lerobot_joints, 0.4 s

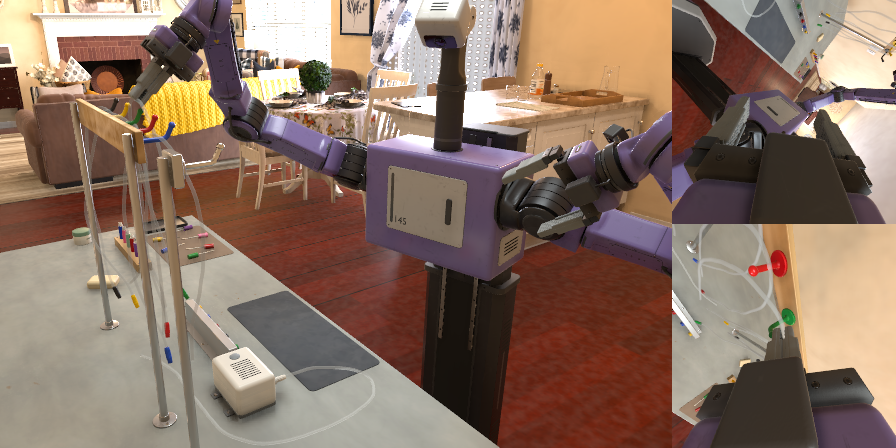R joints 120 43 113 76 -63 -132 -3, 589 -317 544, 68 -17 -72, 70 -17 70, 5. L joints 151 104 73 120 111 121 -156, 290 295 403, 1 -84 -54, 31 -51 80, 94. Torso joints 691. Base. Camera 1107 625 674, -70 -63 -35, -67 74 0
{"right_j1.pos": 119.6, "right_j2.pos": 42.9, "right_j3.pos": 112.6, "right_j4.pos": 76.2, "right_j5.pos": -63.2, "right_j6.pos": -132.4, "right_j7.pos": -3.1, "right_grip.pos": 5, "left_j1.pos": 150.6, "left_j2.pos": 104.5, "left_j3.pos": 73.3, "left_j4.pos": 119.9, "left_j5.pos": 111.3, "left_j6.pos": 120.9, "left_j7.pos": -156.1, "left_grip.pos": 100, "t1.pos": 690.7, "forward.pos": 0.0, "left.pos": 0.0, "turn_left.pos": 0.0}

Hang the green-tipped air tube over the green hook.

{"right_j1.pos": 115.2, "right_j2.pos": 39.8, "right_j3.pos": 113.1, "right_j4.pos": 73.9, "right_j5.pos": -71.1, "right_j6.pos": -126.0, "right_j7.pos": -6.7, "right_grip.pos": 0, "left_j1.pos": 150.6, "left_j2.pos": 104.5, "left_j3.pos": 73.3, "left_j4.pos": 119.9, "left_j5.pos": 111.4, "left_j6.pos": 121.0, "left_j7.pos": -156.0, "left_grip.pos": 100, "t1.pos": 690.6, "forward.pos": 0.0, "left.pos": 0.1, "turn_left.pos": 0.0}
